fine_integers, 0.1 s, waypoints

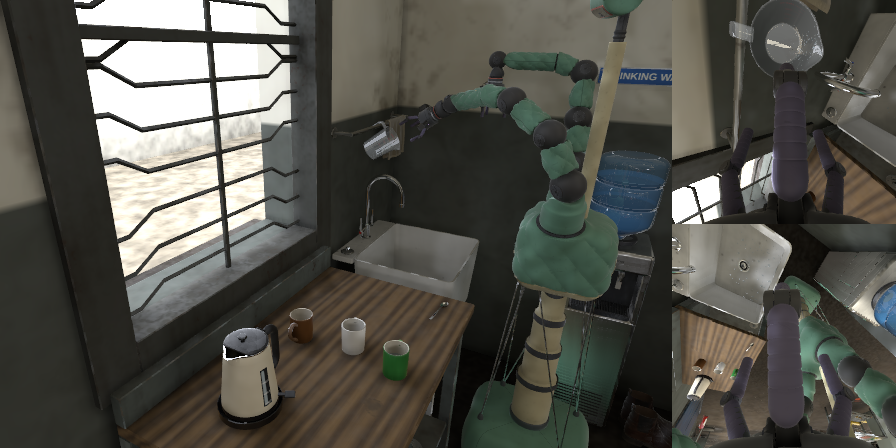R 408 -307 659, 0 0 -100, -50 -87 0, 102. L 741 -133 591, 82 -11 -56, -48 -66 -57, 92. Camera 23 1877 940, 44 -82 -36, -88 -48 1
40791,-30704,65874,30329,-8095,-43,10194,74063,-13274,59063,-22872,11061,-12925,9213

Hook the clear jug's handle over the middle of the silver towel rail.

done
